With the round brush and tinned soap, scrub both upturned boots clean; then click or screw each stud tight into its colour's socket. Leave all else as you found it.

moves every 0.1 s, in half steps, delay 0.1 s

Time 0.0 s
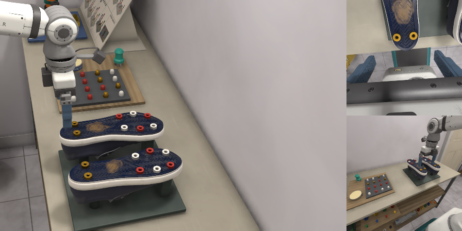C537 R451671476500600500532500405110e370598435

hold
B504500500
B515500500
B527500500
B533500500
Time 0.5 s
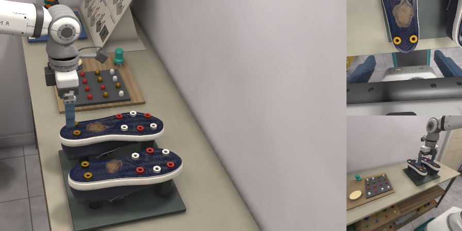C537 R455671477500600500532500405110e372598436

B532500500
B523500500
hold
hold
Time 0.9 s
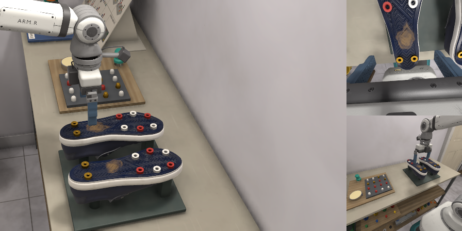C537 R466672480499600500532500405110e383598439

hold
hold
hold
hold
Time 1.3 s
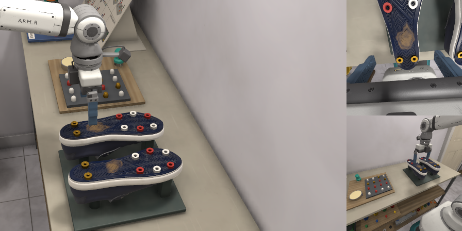C537 R466671480499600500532500405110e384598440

hold
R500504527500500500460
R501510556500500500460
R503518589502498496460
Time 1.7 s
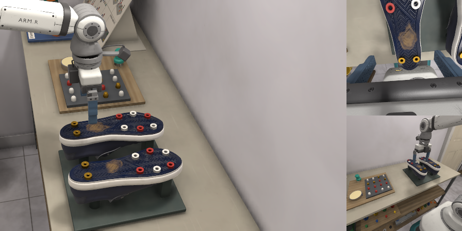C537 R465672483500600500532500405105e384598440

R505520603504498493460
R503520611504498491464
R504520614504498491500
R504520614504498491500
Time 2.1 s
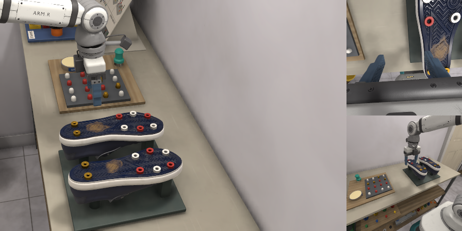C537 R466676504504600502533500406069e392598446

R504520614504498491500
R506520614504498491500
R506520614504496491500
R505520612504496491500
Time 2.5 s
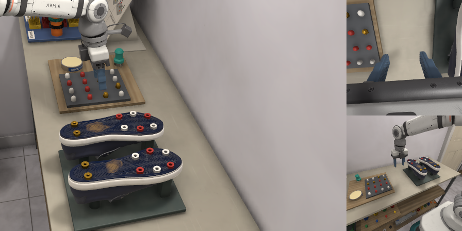C537 R467680527510599504535500406056e399601456

R504522614504498491500
R505520612504498491500
R504520614504498491500
R505520612507496490500
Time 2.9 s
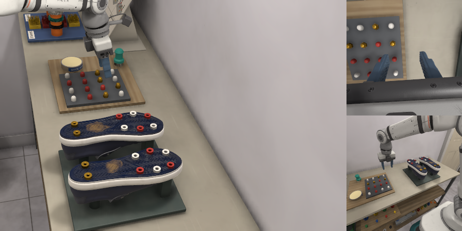C537 R468684549516599506536500407056e406605470

R504520614507496490500
R505520612504498491500
R505520612504498491500
R505522612504498491500
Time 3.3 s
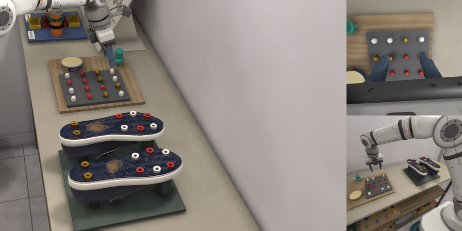C537 R469688572522597509538500407056e411613486

R503520611504496491500
R503520611504498491500
R506520610504498491500
R504518605505498489500
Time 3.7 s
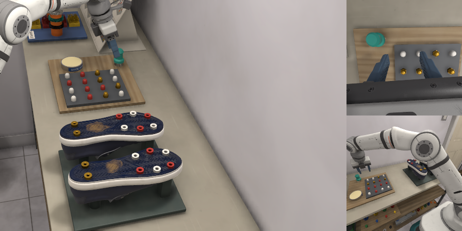C537 R470692595528595512539500408056e414626502

R503518593504496491500
R503514566
R503514539
R500508518501500498500
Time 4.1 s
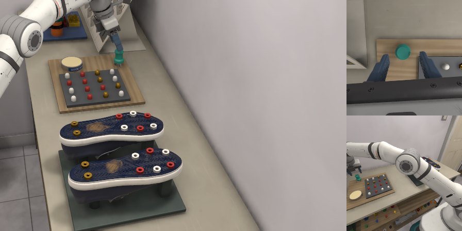C537 R471696611532594514541500409056e416644517

hold
hold
hold
hold
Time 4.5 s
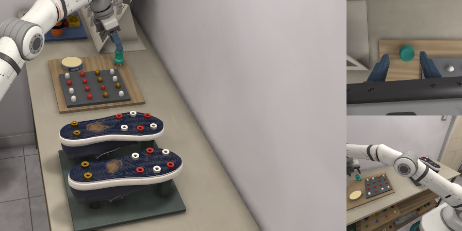C537 R471697613532594514541499409056e416647519

R508514497
R513532495
R512558495
R503572499
R500562500
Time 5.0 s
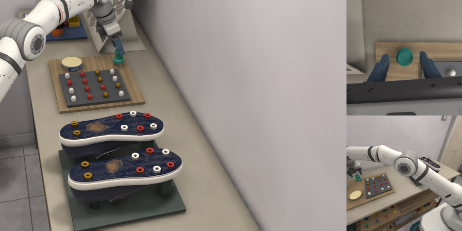C537 R473703612532594514541500409056e417647519

R500540500
R500516500
R498506499
hold
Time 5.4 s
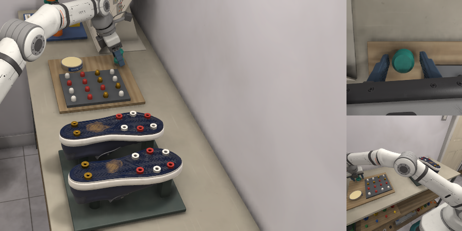C537 R473712612532594514541499409056e418648519

hold
hold
R500498500500500500460
R500498500500500500460
R500500500500500500460
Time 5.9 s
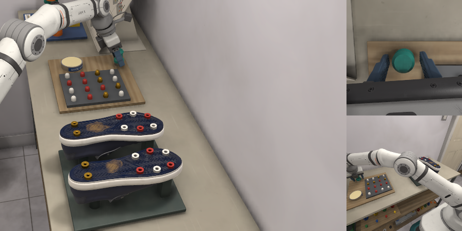C537 R473712612532594514541499409056e417648519

R500500500500500500460
R500500500500500500460
R500500500500500500463
hold
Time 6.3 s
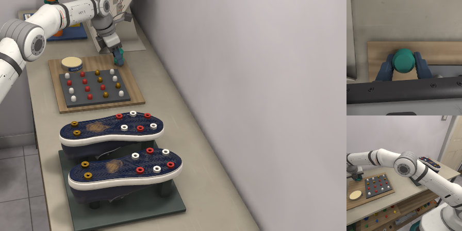C537 R473712612532594514541499409036e417648519

hold
R498490499
R496474498
R476464495
R442464487500504500500
R409472482
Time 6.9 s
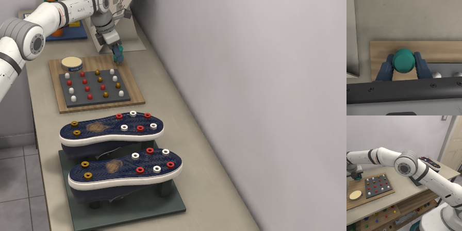C537 R471708612532594514541500409036e416646518

R393478478500506500500
R389488477502506501500
R385494475
R392502476500504500500
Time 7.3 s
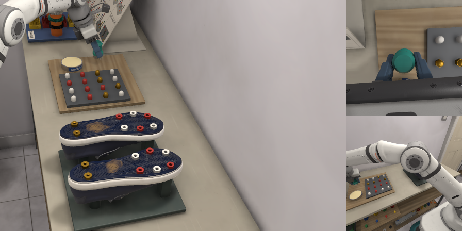C537 R451704608533593513537500407036e405633512

R405508480499506502500
R429514485
R460514491
R484512497
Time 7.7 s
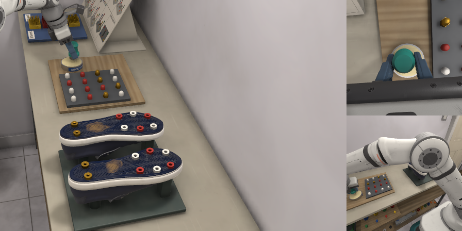C537 R432705603533594512534500406036e396626508

R496508500
hold
hold
hold
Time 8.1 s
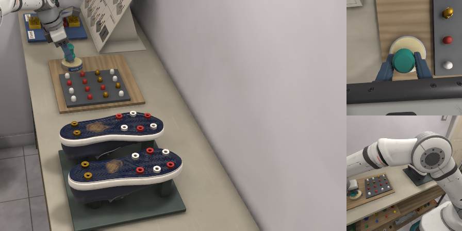C537 R430707603533594512534500406036e395626508

R502500501
R509500504
R514502507
R504502502
R491502491
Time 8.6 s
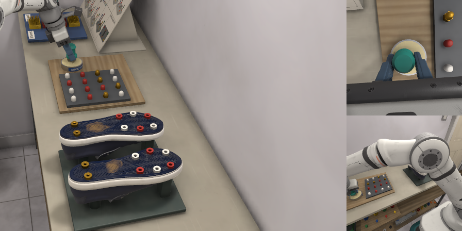C537 R432707604533594512534500406036e396627509

R489504481
R502504479
R514504485
R522504495
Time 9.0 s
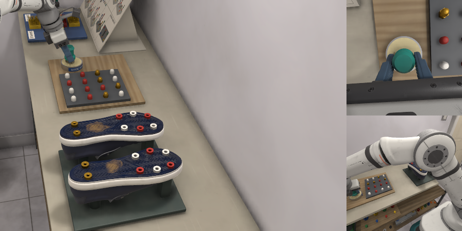C537 R431707601533594513534500406036e395625507

R521504508
R512504517
R498504521
R487504518
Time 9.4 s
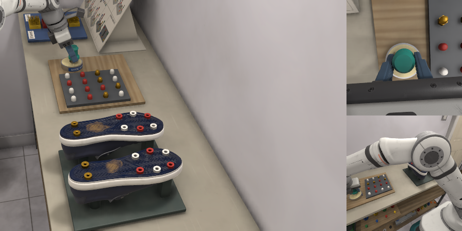C537 R434707602533594512534500406036e397626508

R479502505
R480504490
R489504481
R502504479
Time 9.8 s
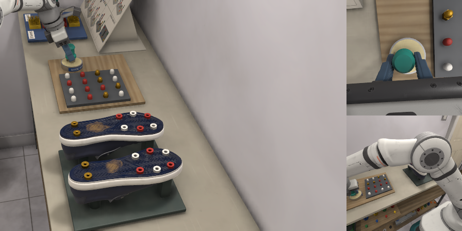C537 R431707603533594512534500406036e396626508

R514504485
R521504495
R521504508
R514504518
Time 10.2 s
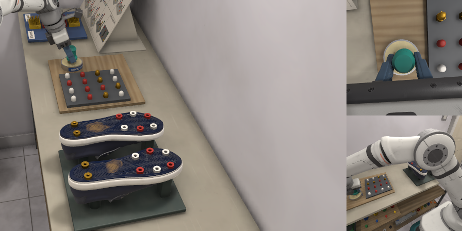C537 R433707601533594512534500406036e396625506

R498504521
R487504518
R479502505
R479502492
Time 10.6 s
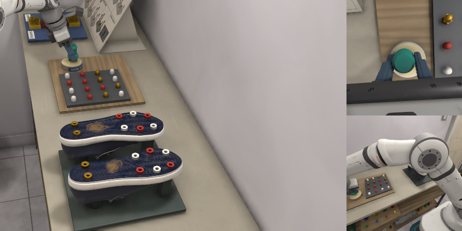C537 R432707604533594512534500406036e397627509

hold
R494502495
hold
hold
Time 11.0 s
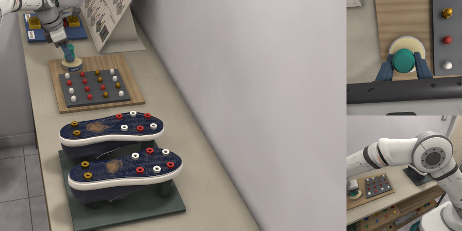C537 R430707603533594512534500406036e395626508

R501486494
R505470480
R514456449
R520456418
R524460402
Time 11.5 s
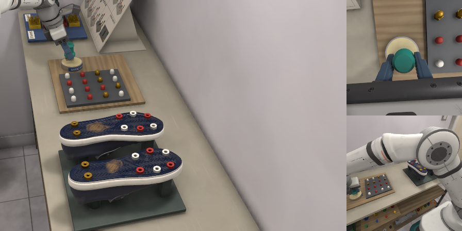C537 R431703598533594512534500406036e395622503

R525462399
R525464399
R524462396
R524462396
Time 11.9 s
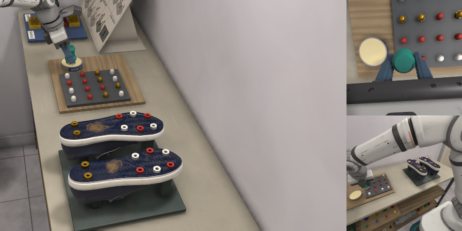C537 R436695578533594513535501406036e395610486

R526462397
R526464397498502499500
R524464398
R524462398
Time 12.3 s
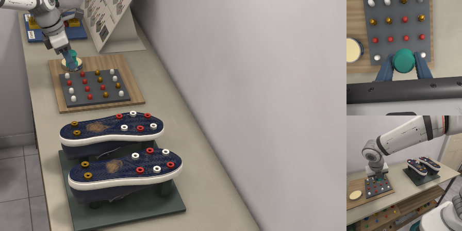C537 R441688557533594513534501406036e393602467

R525462399
R526462397
R526464397
R526462397
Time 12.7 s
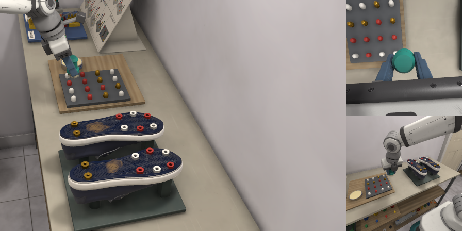C537 R446680536533594513534501406036e388598449

R525464399
R525464399
R524464401
R521470417
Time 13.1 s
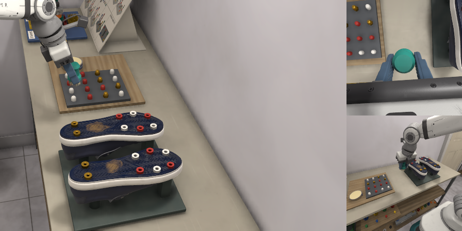C537 R451673516533594513534501406036e380598434

R515478438
R509488469
hold
hold
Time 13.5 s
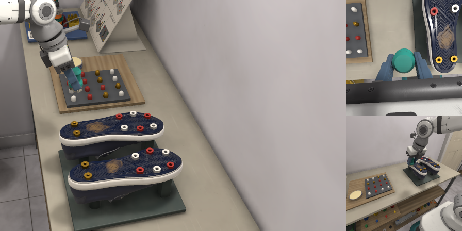C537 R454668502533594513534501406036e373599428

R500500500
hold
R504496496
R512488488
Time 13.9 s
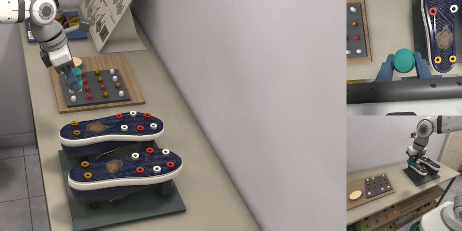C537 R454668502533594512534500406036e373599428

R529494472
R550512453
R565530441
R570538434
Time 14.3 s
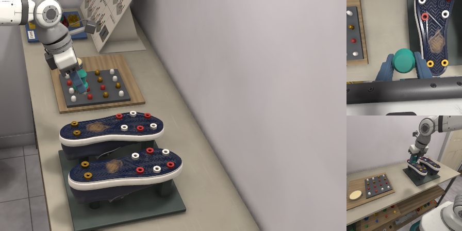C537 R460668497533594513534501406036e372599429

R567540437
R558542446
R541540462
R520532481498500499500
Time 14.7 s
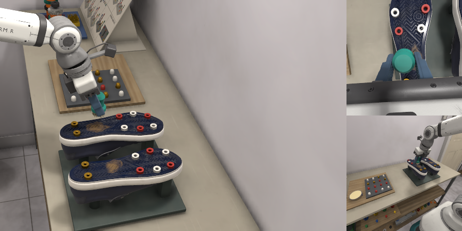C537 R473676485533594513534501406036e375598435

R505518494
R501508498
hold
hold
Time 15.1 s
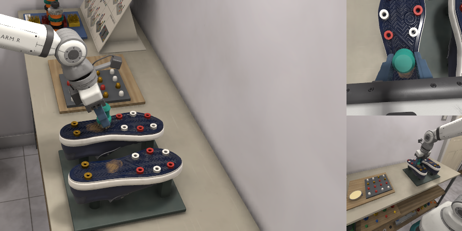C537 R476681482533594512534500406036e377598436

hold
R491500505
R479502512
R463502506
R453504486
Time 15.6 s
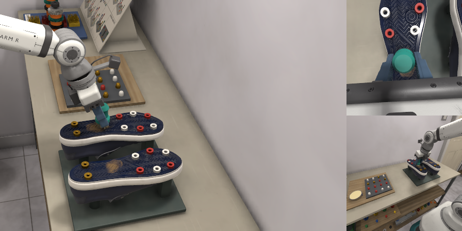C537 R474681483533594512534500406036e376598436

R467504468
R499504466
R535506484
R556506508
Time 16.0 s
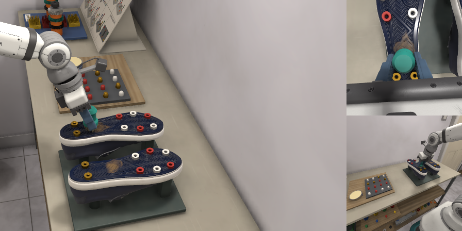C537 R468682479533593512534500406036e370599433

R551506527
R526506537
R486504529
R454504508
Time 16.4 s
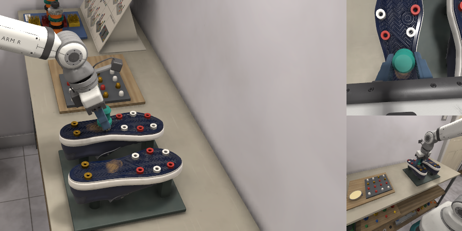C537 R476682482533594512534500406036e378598437

R444504486
R459504466
R495504469
R534506481
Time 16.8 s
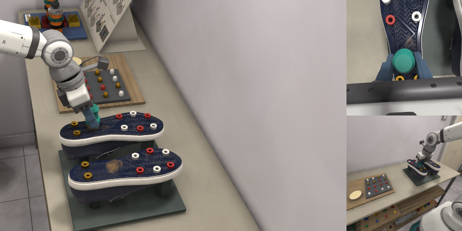C537 R468682481534593512534500406036e370599432

R555506505
R555506529
R524506537
R485504530
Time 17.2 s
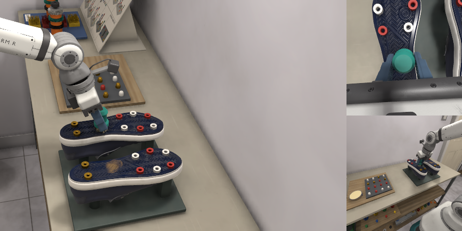C537 R475682480533594512534500406036e376598436

R454504508
R444504483
R462504468
R496504467
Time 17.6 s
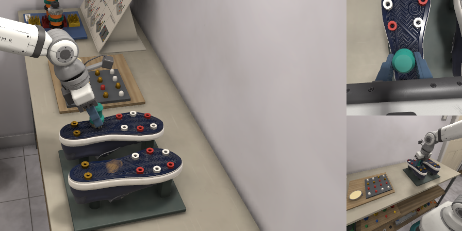C537 R470682483534593512534500406036e372599433

R533506483
R557506506
R551506527
R524504537
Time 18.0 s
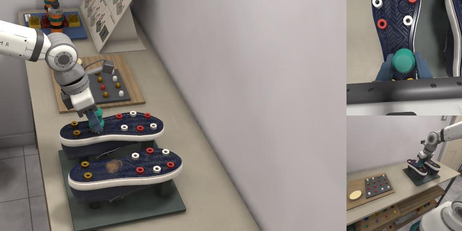C537 R473682479533594512534500406036e374598435

R486504529
R454504508
R445504484
R460504467
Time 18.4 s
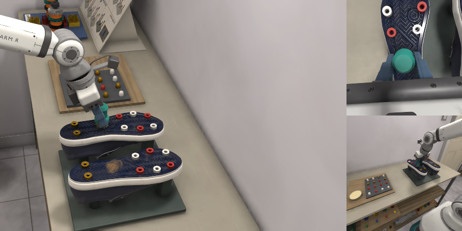C537 R472682484534593512534500406036e375598435

R497504470
R533506483
R554506504
R553506528
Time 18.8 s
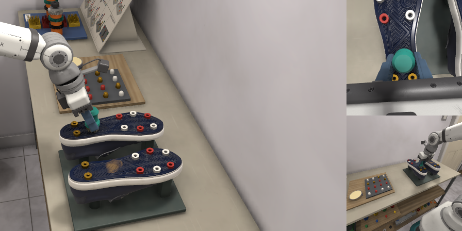C537 R470682479533594512534500406036e371599434

R525506535
R486504529
R455504509
R443504485
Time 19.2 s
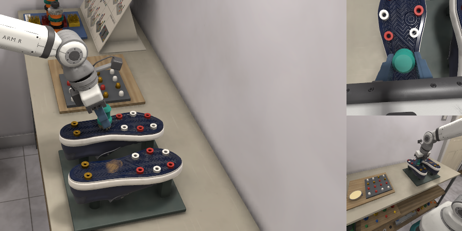C537 R475682483534593512534500406036e377598436

R462504468
R496504467
R533506483
R556506508
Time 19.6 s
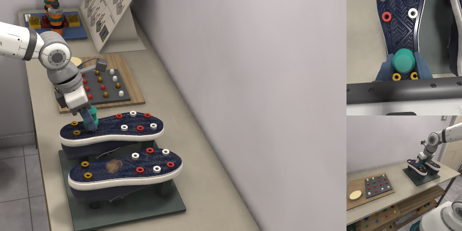C537 R468682479533593513534500406036e370599433

R551506527
R526506537
R502504532
hold
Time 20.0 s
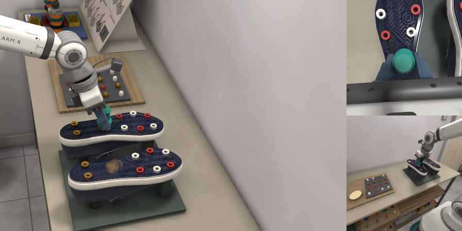C537 R476682482533594512534500406036e378598437

hold
hold
R500488500
R504472493
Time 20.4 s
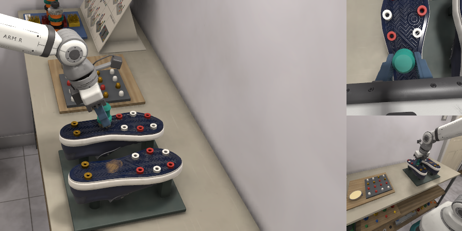C537 R476682484533594512534500406036e378598437

R514466462
R526472430
R533484405
R537492398
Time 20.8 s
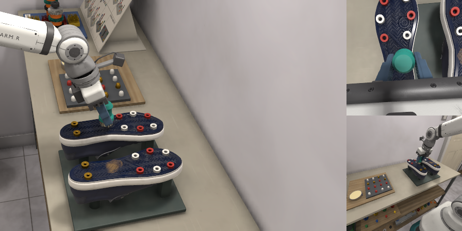C537 R478676478533594513534501406036e376598436

R538502396
R537506398
R532514409
R526520426
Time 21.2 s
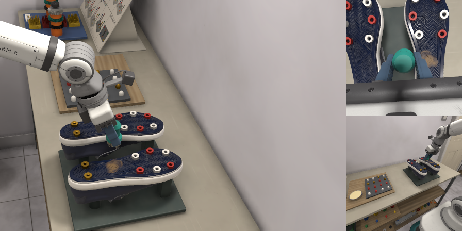C537 R486676457533593513534501406036e377598439

R516524454
R508522479
R502514496
hold
